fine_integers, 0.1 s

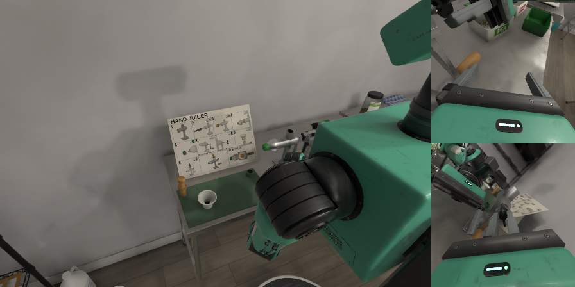R 562 -266 145, 1 100 1, 57 -1 82, 19. L 481 -266 49, 27 -81 -52, -95 -31 -1, 110. Base. Camera -125 473 796, 75 -29 -60, -37 -93 -1
56241,-26583,14540,-5869,-18658,-18917,1852,48101,-26575,4938,18874,-13751,10640,11000,0,0,0

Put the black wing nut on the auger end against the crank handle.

56240,-26196,14518,-5867,-18655,-18919,783,48108,-26585,4935,18873,-13751,10640,11000,-2,-6,4
